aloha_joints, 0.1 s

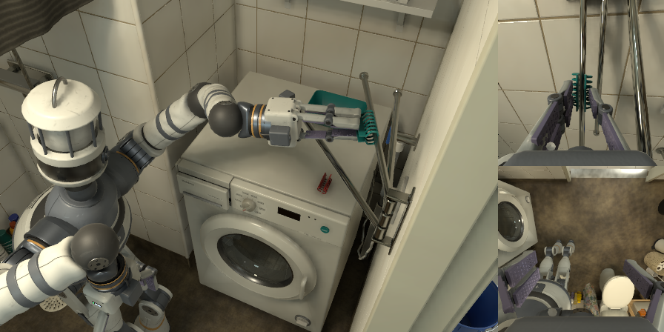R joints 170 38 66 85 -45 -111 45, 345 -220 277, 0 0 -100, 0 -100 0, 120. L joints 152 19 87 66 -140 -64 -26, 618 156 541, 97 19 12, 12 3 -99, 25. Torso joints 402. Camera 713 -452 1071, -30 62 -73, 91 42 -1
[2.658, 0.333, 1.515, 1.148, -2.435, -1.124, -0.460, 0.21, 2.963, 0.665, 1.148, 1.487, -0.778, -1.936, 0.790, 1.00, 0.402]

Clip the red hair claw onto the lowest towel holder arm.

[2.677, 0.352, 1.519, 1.223, -2.433, -1.176, -0.434, 0.21, 2.963, 0.665, 1.148, 1.488, -0.778, -1.935, 0.791, 1.00, 0.402]
